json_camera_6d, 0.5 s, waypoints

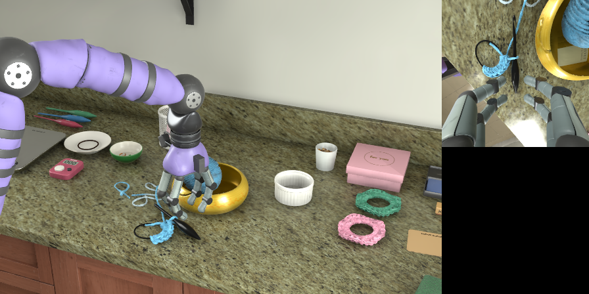R -69 123 1328, 0 89 46, 78 -28 56, 29, tips 18 -23 147, 18 23 147, -18 23 147, -18 -23 147. Camera 790, 0 -89 -46
{"arm": {"position": [-0.069, 0.123, 1.328], "rotation": [-0.626, -0.358, 0.693, 0.780, -0.284, 0.558], "gripper": 0.029, "thumb": [0.018, -0.023, 0.147], "index": [0.018, 0.023, 0.147], "middle": [-0.018, 0.023, 0.147], "ring": [-0.018, -0.023, 0.147]}}

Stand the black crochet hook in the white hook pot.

{"arm": {"position": [-0.060, 0.176, 1.342], "rotation": [-0.627, -0.361, 0.691, 0.779, -0.291, 0.555], "gripper": 0.029, "thumb": [0.018, -0.023, 0.147], "index": [0.018, 0.023, 0.147], "middle": [-0.018, 0.023, 0.147], "ring": [-0.018, -0.023, 0.147]}}
